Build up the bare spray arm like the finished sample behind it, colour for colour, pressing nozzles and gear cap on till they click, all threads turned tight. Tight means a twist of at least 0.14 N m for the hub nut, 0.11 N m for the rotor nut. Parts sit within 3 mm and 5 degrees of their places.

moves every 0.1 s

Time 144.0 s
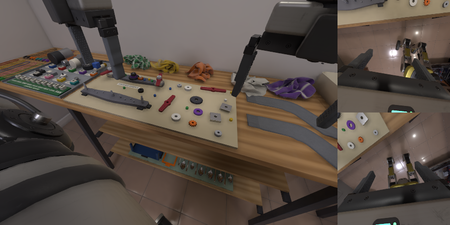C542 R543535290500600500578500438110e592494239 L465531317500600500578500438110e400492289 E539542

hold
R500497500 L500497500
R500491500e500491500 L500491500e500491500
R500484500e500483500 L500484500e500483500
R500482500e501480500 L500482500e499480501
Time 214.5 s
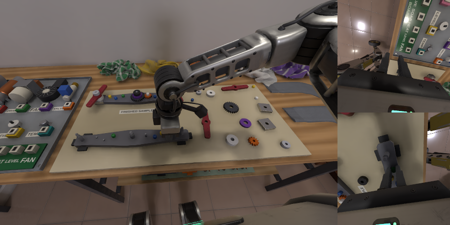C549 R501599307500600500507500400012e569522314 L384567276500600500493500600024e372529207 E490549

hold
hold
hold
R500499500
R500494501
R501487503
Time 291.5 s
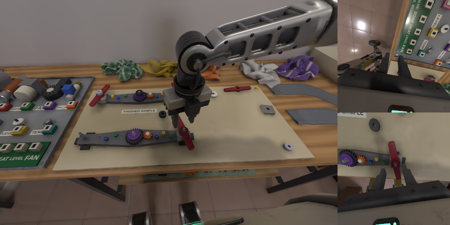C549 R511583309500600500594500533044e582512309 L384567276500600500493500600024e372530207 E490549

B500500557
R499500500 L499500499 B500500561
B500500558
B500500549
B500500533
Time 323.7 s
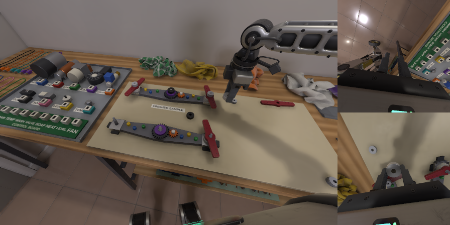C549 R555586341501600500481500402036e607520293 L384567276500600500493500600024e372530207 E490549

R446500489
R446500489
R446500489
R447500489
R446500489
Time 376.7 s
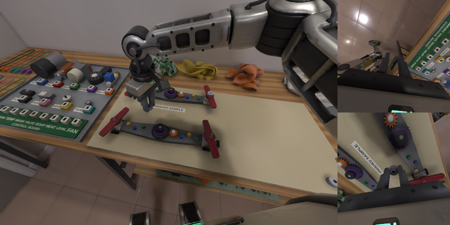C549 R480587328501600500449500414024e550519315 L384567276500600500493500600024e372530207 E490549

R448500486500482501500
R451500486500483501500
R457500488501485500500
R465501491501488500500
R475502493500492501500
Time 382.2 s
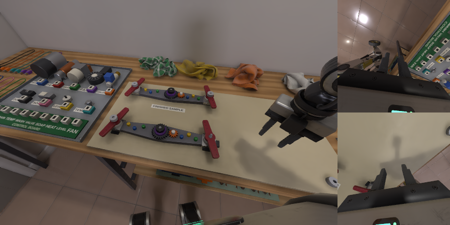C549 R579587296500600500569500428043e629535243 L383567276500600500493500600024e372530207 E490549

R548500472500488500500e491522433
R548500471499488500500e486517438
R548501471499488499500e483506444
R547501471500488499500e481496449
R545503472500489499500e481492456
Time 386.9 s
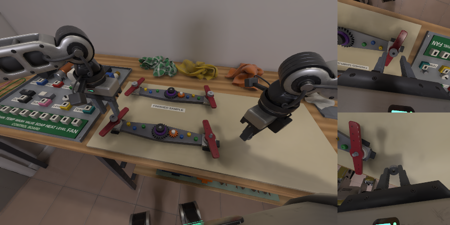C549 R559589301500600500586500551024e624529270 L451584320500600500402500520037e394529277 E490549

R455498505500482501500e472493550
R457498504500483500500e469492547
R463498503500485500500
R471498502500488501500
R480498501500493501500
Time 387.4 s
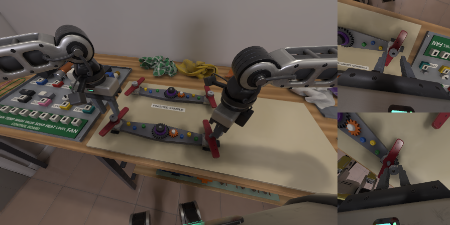C549 R538587303500600500568500573024e609526292 L451584320500600500402500520037e394529277 E490549

R488499501
R495500500
R499500500
hold
R500500500
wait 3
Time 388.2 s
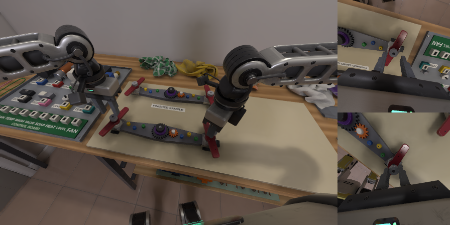C549 R535587303500600500567500575024e606526295 L451584320500600500402500520037e394529277 E490549

R500502500
R499504500
R499505500
R500506500
R501507500
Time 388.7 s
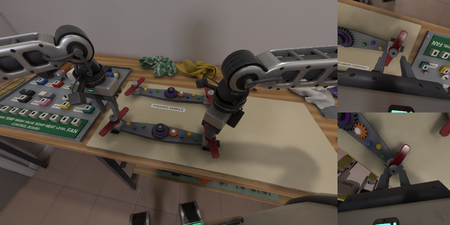C549 R535589303500600500566500575024e606527296 L451584320500600500402500520037e394529277 E490549

R501507500
R500506500
R500504500
hold
hold
R500501500500500500505 L500505500
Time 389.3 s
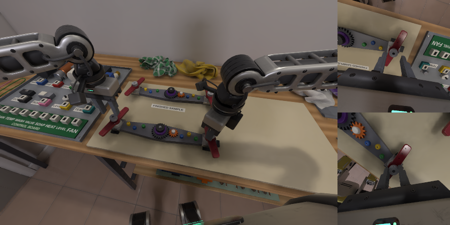C549 R535591303500600500567500575024e606528296 L451584320500600500402500520037e394529277 E490549

L500510500
L500514500
L501516501
L501513501
L500508500
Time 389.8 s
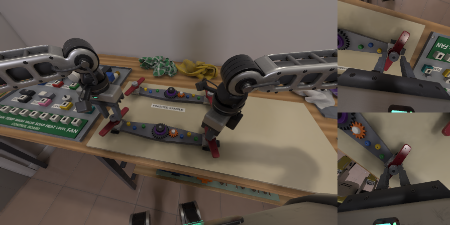C549 R535591303500600500567500575025e606528296 L452591320500600500402500520037e394532277 E490549

L500503500
L500501500
hold
L500500500500500500495
hold
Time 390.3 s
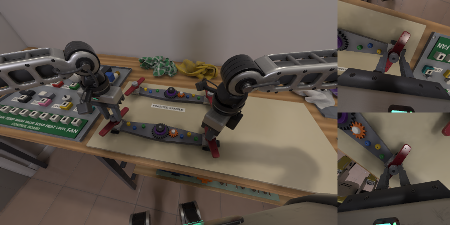C549 R535591303500600500567500575025e606528296 L452591320500600500402500520032e394532277 E490549

L500500500500500500495
hold
L500500500500500500495
hold
L500500500500500500495
hold
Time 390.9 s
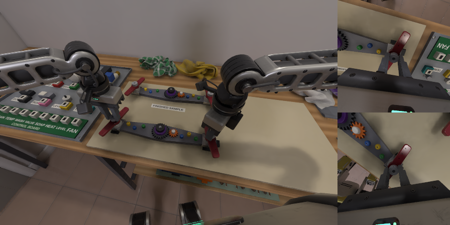C549 R535591303500600500567500575025e606528296 L451591320500600500402500520024e394532277 E490549

R500502500500503500500 L500500500499502500500
R500502500500522500500 L500500500499515500500
R500502500500544500500 L500500500500530500500
R500502500500555500500e500500500 L500500500500538500500
R500502500500557500500 L501500500500539500500
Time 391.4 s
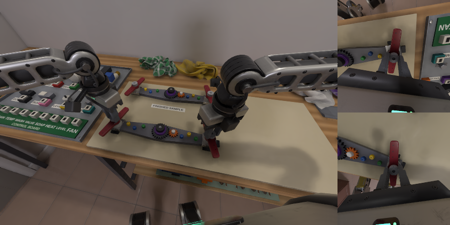C549 R535592303500600500598500522025e606529296 L451592320500600500420500559024e394533277 E490549

R500502500500557500500 L501500500500539500500
R500502500500557500500 L501500500500539499500
R500502500500557500500e499500500 L501500500500539499500
R500502500500557500500 L501500500500539500500
R500502500500557500500 L501500500500539500500
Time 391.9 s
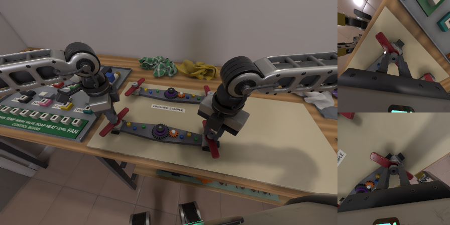C549 R535592303500600500569500428025e606529296 L451592320500600500478500598024e394533277 E490549

R500502500500557500500 L501500500499539500500
R500502500500557500500e499501500 L501500500499539500500e499496500
R500502500500558500500 L501500500500539500500
R500502500500558500500 L501501500500539500500
R500502500500557500500 L501501500500539500500
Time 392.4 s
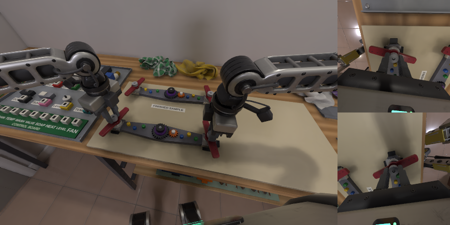C549 R535592303500600500473500404025e606530296 L451592320500600500547500588024e394531277 E490549

R500502500500557500500e501501500 L501501500500539500500
R500502500500557500500 L501501500499539500500
R500502500500557500500 L500501500499539500500
R500502500500557500500 L500501500500539500500
R500502500500557500500e501501500 L500501500500539500500
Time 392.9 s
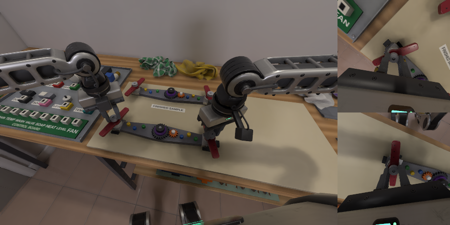C549 R535592303500600500404500473025e606532296 L451592321500600500593500536024e394532277 E490549

R500502500500558500500 L500501500500539500500
R500502500500558500500 L500501500499539500500
R500502500500557500500e500502500 L500501500499539500500
R500502500500557500500 L500501500500539500500
R500502500500557500500 L500501500500539500500
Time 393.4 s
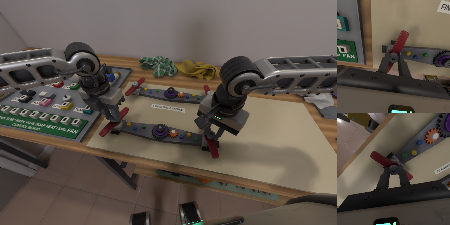C549 R535592303500600500428500570025e606532296 L452592321500600500594500465024e394532277 E490549

R500502500500557500500e500502500 L500501500500539500500
R500502500500554500510 L500501500500537500510
R500502500500535500508 L500501500500523500508
L500501500500509500500
hold
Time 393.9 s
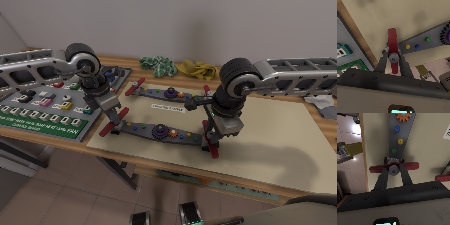C549 R535593303500600500482500598033e606533295 L452593320500600500571500430032e394532277 E490549

R500499500500496500500 L500499500500496500500
R500500500500478500500 L500499500500477500500e501497501
R500500500500459500500 L500500500500458500500
R499500500500449500500e501495501 L500500500500449500500
R499500500500446500500 L500500500500447500500
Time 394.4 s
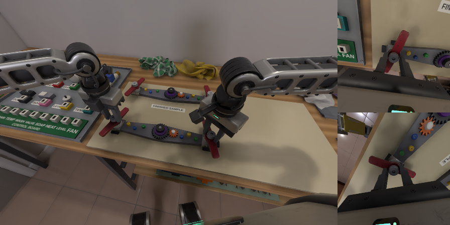C549 R534592303500600500430500571033e606532295 L452592320500600500598500482032e394531277 E490549

R500500500500446500500 L500500500500446500500
R501500500500446500500 L500500500500446500500
R501500500500446500500 L500500500500446500500e501498501
R500500500500446500500 L500500500500446500500
R500500500500447500500e501497500 L500500500500447500500
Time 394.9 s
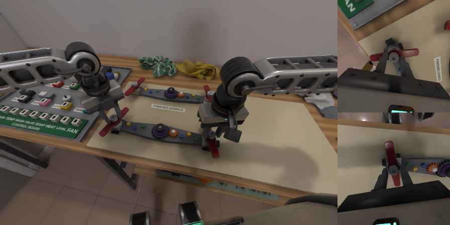C549 R535592303500600500402500480033e606532295 L452592320500600500569500572032e394531277 E490549

R500500500500447500500 L500500500500447500500
R500500500500446500500 L500500500500446500500
R500500500500446500500e501497500 L500500500500446500500
R500500500500446500500 L500501500500446500500
R499500500500447500500 L500500500500446500500
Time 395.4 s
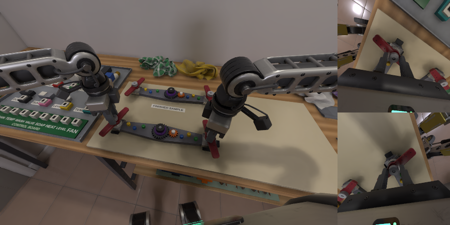C549 R535592303500600500462500408033e606530296 L452592320500600500478500598032e394532277 E490549

R499500500500447500500 L500500500500446500500
R500500500500446500500e501497500 L500500500500447500500
R501500500500446500500 L500500500500447500500
R500500500500446500500 L500500500500446500500e500499500
R500501500499446500500 L500500500500446500500
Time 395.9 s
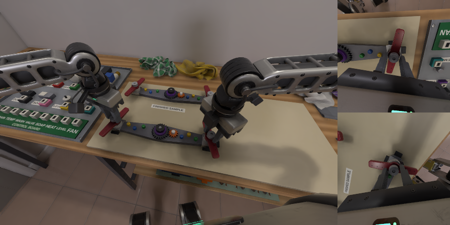C549 R535592303500600500556500417033e606530296 L452592320500600500407500536032e394533277 E490549

R500500500500447500500 L500500500500447500500
R500500500500447500500 L500500500500447500500
R500500500500446500500e500497501 L500500500500446500500
R500500500500446500500 L500500500500446500500
R500500500500446500500 L500500500500446500500
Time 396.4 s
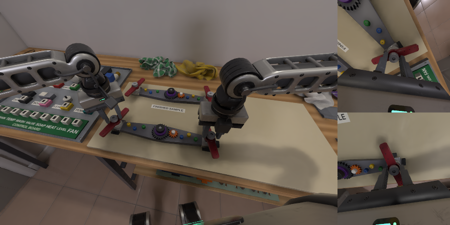C549 R535593303500600500600500500033e606530296 L452593320500600500418500443032e394534277 E490549

R500500500500447500500 L500500500500446500500e501500501
R500500500500447500500e500496500 L500500500500447500500
R500500500500446500500 L500500500500447500500
R500500500500449500500 L500500500500450500500
R500500500500468500500 L500500500500468500500
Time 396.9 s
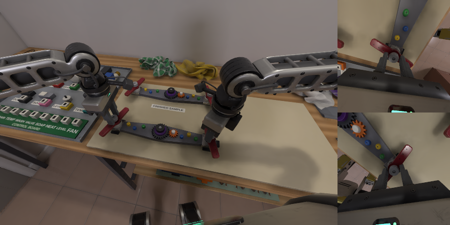C549 R535592303500600500560500580033e606529296 L452592320500600500496500400032e394534277 E490549

L500500500500488500500
hold
R500500500500500500495 L500500500499500500495
L500500500
R500500500500500500495 L500500500500500500495
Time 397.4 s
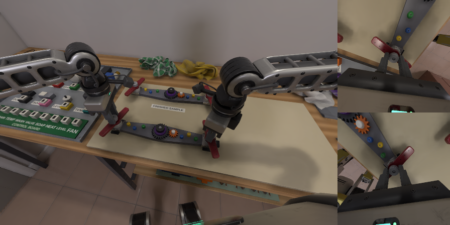C549 R535592303500600500556500583025e606529296 L452592320500600500501500400025e394534277 E490549

hold
R500500500500500500495 L500500500500500500495
hold
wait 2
R500500500500522500500 L500500500500522500500
R500500500500544500500 L500500500500544500500
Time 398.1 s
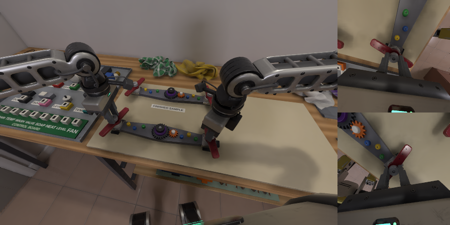C549 R535592303500600500572500569025e606529296 L452592320500600500480500402024e394534277 E490549

R500500500500553500500e499498500 L500500500500553500500
R500500500500553500500 L500500500500553500500
R500500500500554500500 L500500500500554500500e501495501
R500500500500554500500 L500500500501554500500
R500500500500554500500 L500500500501554500500
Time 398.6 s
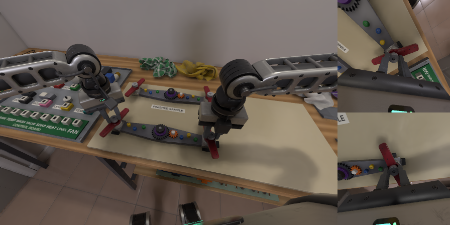C549 R535593303500600500598500479025e606529296 L451593320500600500408500462024e394534277 E490549

R500500500500554500500 L500500500500553500500
R500500500500553500500 L500500500500554500500
R500500500500553500500 L500500500500554500500
R499500500500554500500e500500501 L500500500500554500500
R499500500500554500500 L500500500500553500500
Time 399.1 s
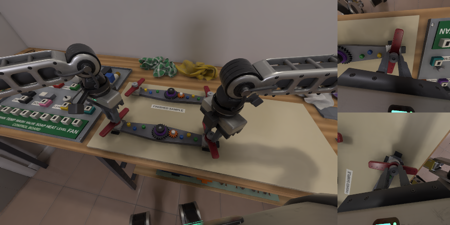C549 R535593303500600500536500407025e606530296 L451592320500600500417500556024e394533277 E490549

R499500500500554500500 L500501500500553500500e501497501
R500500500500554500500 L501501500500554500500
R500500500500554500500 L501501500500554500500
R500500500500553500500e499500501 L501501500500554500500
R499500500500553500500 L501501500500554500500e501498501
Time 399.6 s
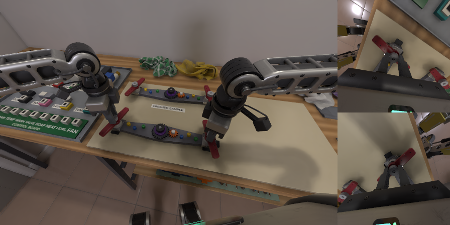C549 R535592303500600500443500418025e606530296 L451592321500600500500500600024e394532277 E490549

R499500500500554500500 L501501500500554500500
R500501500500554500500 L501501499500554500500
R500500500500554500500 L501501499500554500500
R500500500500554500500 L501501499499554500500
R500500500500554500500 L501501499499554500500
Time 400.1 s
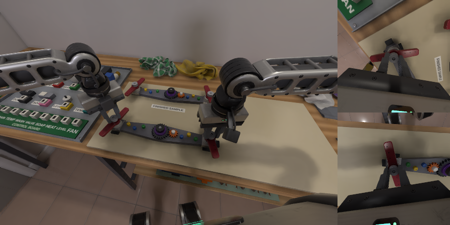C549 R535593303500600500400500502025e606532296 L451592320500600500583500556024e394532277 E490549

R500500500500554500500e500501500 L501501499500554500500
R500500500500554500500 L501501499500554500500
R500501500500553500500 L500501499499554500500
R500501500500553500500 L500501499499554500500e501496501
R500501500500554500500 L500501499500553500500
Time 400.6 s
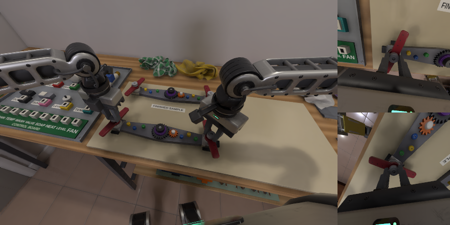C549 R535593303500600500446500584025e606533295 L451593320500600500592500462024e394531277 E490549

R500501500500551500510e500500500 L500501500500550500510
R500500500500532500508 L500501500500532500508
R500500501500512500500 L500500500500512501500
R500500500
R500500500500496500500 L500500500500496500500
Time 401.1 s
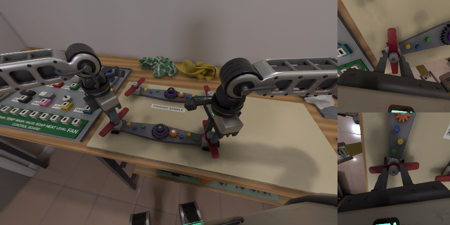C549 R535593303500600500481500598033e606533295 L452593320500600500572500430032e394531277 E490549

R500500500500478500500 L500500500500478500500
R500500500500458500500 L500500500500458500500
R500500500500448500500 L500500500500449500500
R500500500500447500500e499496501 L500500500500447500500
R500500500500447500500 L500500500500446500500e500500500
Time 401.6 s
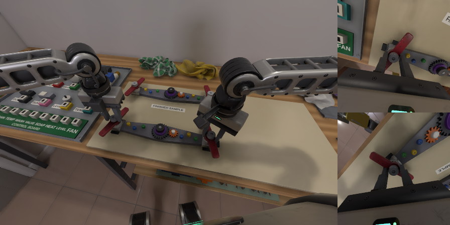C549 R535592303500600500417500556033e606532296 L452592320500600500600500502032e394531277 E490549

R500500500500446500500 L500500500500446500500
R500500500500446500500 L500500500500446500500
R500501500500446500500 L500500500500446500500
R500500500500446500500 L500500501500446500500
R500500500500446500500 L500500500500447500500e500499500
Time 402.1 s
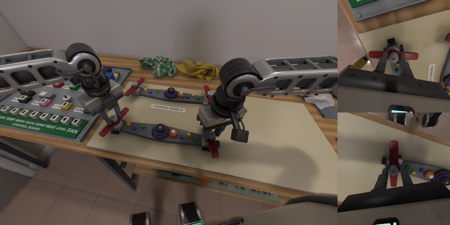C549 R535593303500600500408500461033e606532296 L452593320500600499554501584032e394532277 E490549

R500500500500447500500 L500500500501447500500
R500500500500447501500 L500500500501446500500
R500500500500446500500e501496500 L500500500500446500500
R500500500500446500500 L500500500500447500500
R500499500500446500500 L500500500500447500500
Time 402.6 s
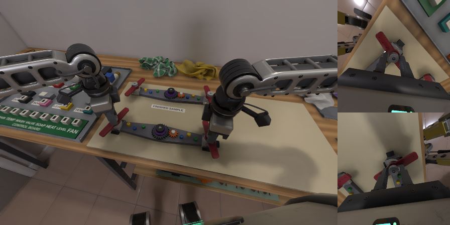C549 R534593303500600500481500402033e606531296 L452593320500600500460500592032e394533277 E490549

R500500500500447500500 L500500500500446500500e501499501
R500500500500447500500 L500500500500446500500
R500500500500446500500e500496501 L500500500500446500500
R500500500500446500500 L500500500500446500500
R500500500500446500500 L500500500500446500500
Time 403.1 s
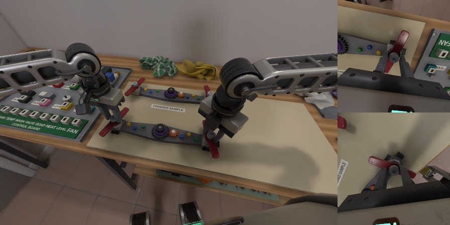C549 R535593303500600500571500429033e606530296 L452593320500600500402500517032e394533277 E490549

R500500500500446500500 L500500500500447500500
R500500500500447500500 L500500500500447500500
R500500500500447500500e499496501 L500500500500446500500e501499501
R500500500500446500500 L500500500500446500500
R500500500500446500500 L500500500500446500500
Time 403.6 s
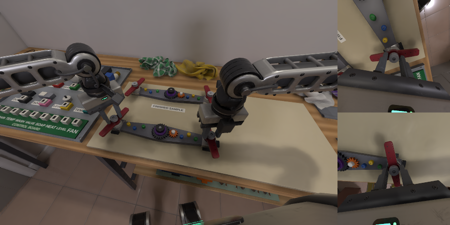C549 R534593303500600500598500520033e606529296 L452593320500600500431500428032e394534277 E490549

R500500500500446500500 L500500499500447500500
R500500500500447500500 L500500500500447500500
R500500500500450500500e500496500 L500500500500450500500
R500500500500468500500 L500500500500468500500
L500500500500488500500
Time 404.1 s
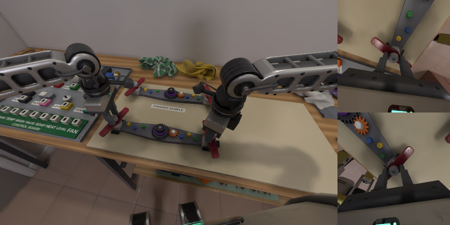C549 R534593303500600500557500582033e606528296 L452593320500600500500500400032e394535277 E490549

R500500500500498499500
R500500500500500499495 L500500500500500500495
R500500500500500500500
R501500500500500500495 L500500500500500500495
hold
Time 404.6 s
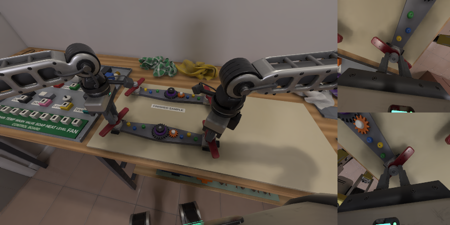C549 R534593303500600500556500583024e606528296 L452593320500600500501500400025e394535277 E490549

R500500500500500500495 L500500500500500500495
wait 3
R500500500500522500500 L500500500500522500500
R500500500500544500500 L500500500500544500500
R500500500500553500500 L500500500500553500500e501496501
R500500500500554500505 L500500500500553500500
